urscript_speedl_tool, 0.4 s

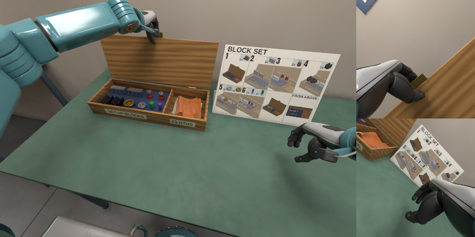R 342 362 201, 0 100 0, 21 0 98, 34, tips 15 22 124, 21 71 125, 4 72 125. L -99 207 652, 11 85 51, -17 52 -83, 23, tips 15 -28 125, 21 -67 126, 4 -66 125. Base. Head 12 48. Camera 491, 0 74 67, 100 0 0

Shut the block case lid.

speedl(in_tool([0.000, 0.000, 0.000, 0.00, 0.00, 0.00]), a=5) # right
rq_move(163) # right
set_thumb([0.000, 0.000, 0.000]) # right
set_index([0.000, 0.000, 0.000]) # right
set_middle([0.000, 0.000, 0.000]) # right
speedl(in_tool([-0.002, 0.060, -0.041, 0.06, -0.01, 0.00]), a=5) # left
rq_move(198) # left
set_thumb([0.000, 0.000, 0.000]) # left
set_index([0.000, 0.003, 0.000]) # left
set_middle([0.000, 0.000, 0.000]) # left
set_base([0.000, 0.000, 0.000])
set_head([0.00, 0.00])
